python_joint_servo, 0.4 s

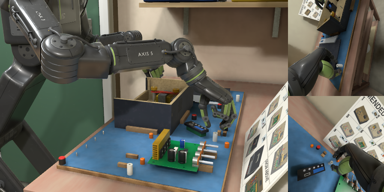R joints 49 42 -57 85 36 -62 44, 592 -257 64, 0 0 -100, 100 -6 0, 23, tips 15 28 124, 23 66 125, 6 66 125, -10 40 66, -22 39 60. L joints -12 43 -7 126 43 -60 -31, 376 253 40, 25 19 -95, -60 80 0, 13, tips 15 -27 124, 15 -66 125, 7 -43 74, -10 -40 66, -22 -39 60. Torso joints 443. Base. Camera 500 -1087 390, -12 95 -29, 99 12 -1
right.servo_j([0.857, 0.733, -0.997, 1.491, 0.627, -1.074, 0.776])
right.gripper.move(0.023)
right.move_thumb(0.015, 0.028, 0.124)
right.move_index(0.023, 0.066, 0.125)
right.move_middle(0.006, 0.066, 0.125)
right.move_ring(-0.010, 0.040, 0.066)
right.move_little(-0.022, 0.039, 0.060)
left.servo_j([-0.203, 0.759, -0.114, 2.192, 0.746, -1.052, -0.537])
left.gripper.move(0.013)
left.move_thumb(0.015, -0.027, 0.124)
left.move_index(0.015, -0.066, 0.125)
left.move_middle(0.007, -0.043, 0.074)
left.move_ring(-0.010, -0.040, 0.066)
left.move_little(-0.022, -0.039, 0.060)
torso.move(0.443)
base.move(0.000, 0.000, 0.000)

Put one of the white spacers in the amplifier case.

right.gripper.move(0.024)
right.move_thumb(0.015, 0.027, 0.124)
right.move_middle(0.006, 0.067, 0.126)
right.move_little(-0.021, 0.039, 0.060)
left.servo_j([-0.207, 0.754, -0.119, 2.183, 0.739, -1.040, -0.543])
left.gripper.move(0.011)
left.move_thumb(0.015, -0.030, 0.124)
left.move_index(0.015, -0.064, 0.125)
left.move_little(-0.021, -0.039, 0.059)
